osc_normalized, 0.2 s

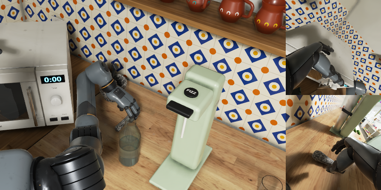R 609 -426 969, 9 -16 -98, -74 -67 5, 54, tips 17 12 124, 27 82 125, 6 82 125, -16 82 121. L 616 22 1305, 32 -86 -40, -86 -44 26, 96, tips 17 13 122, 29 -106 124, 6 -107 125, -18 -107 121. Camera -291 -247 1831, 74 -20 -64, -20 -98 6

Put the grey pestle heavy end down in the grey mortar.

[-0.003, 0.008, -0.051, 0.000, -0.006, -0.014, -0.11, 0.000, 0.000, 0.000, 0.000, 0.000, 0.000, 0.000, 0.000, 0.000, 0.000, 0.000, 0.000, 0.000, 0.000, 0.000, 0.000, 0.000, 0.000, -1.00, 0.000, 0.000, 0.000, 0.000, 0.000, 0.000, 0.000, 0.000, 0.000, 0.000, 0.000, 0.000]
